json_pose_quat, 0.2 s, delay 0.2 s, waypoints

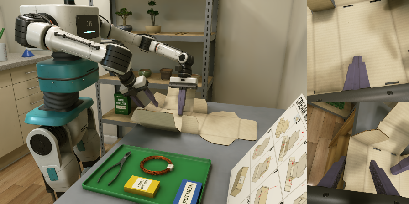R 369 129 34, 43 41 -80, 90 -13 42, 61. L 521 109 19, -4 -44 -90, -99 15 -3, 0. Base. Camera 626 -1027 454, -19 93 -32, 98 20 -1
{"right": {"position": [0.369, 0.129, 0.034], "rotation": [0.001, 0.684, 0.658, 0.314], "gripper": 0.061}, "left": {"position": [0.521, 0.109, 0.019], "rotation": [0.163, 0.633, -0.741, 0.157], "gripper": 0.000}, "base": [0.000, 0.000, 0.000]}

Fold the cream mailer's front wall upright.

{"right": {"position": [0.383, 0.128, 0.058], "rotation": [0.005, 0.690, 0.653, 0.314], "gripper": 0.050}, "left": {"position": [0.517, 0.112, 0.009], "rotation": [0.163, 0.636, -0.740, 0.146]}}
